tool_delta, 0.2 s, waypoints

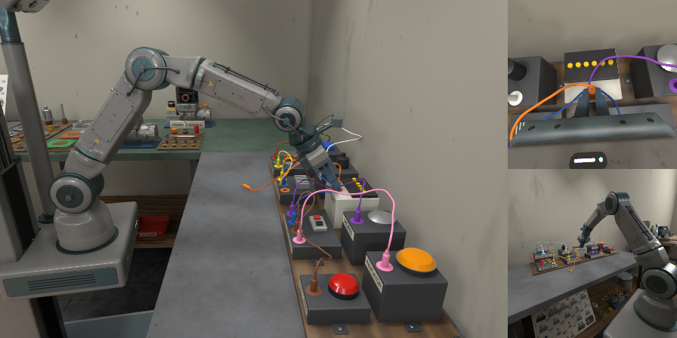R 212 378 844, 57 82 2, 4 -1 -100, 10. Camera 495, 0 37 93, 100 0 0

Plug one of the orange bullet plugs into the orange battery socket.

R501500499500500500515
